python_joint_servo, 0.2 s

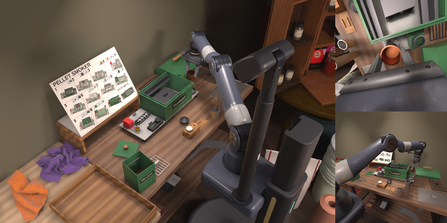R joints 30 69 20 10 98 -126, 630 -291 177, -2 21 -98, 99 11 0, 53. Torso joints 507. Base. Camera -396 919 1278, 53 -52 -66, -71 -71 -1
arm.servo_j([0.531, 1.202, 0.353, 0.171, 1.712, -2.200])
arm.gripper.move(0.053)
torso.move(0.507)
base.move(0.000, 0.000, 0.000)

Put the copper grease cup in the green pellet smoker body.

arm.servo_j([0.529, 1.244, 0.421, 0.165, 1.600, -2.230])
arm.gripper.move(0.043)
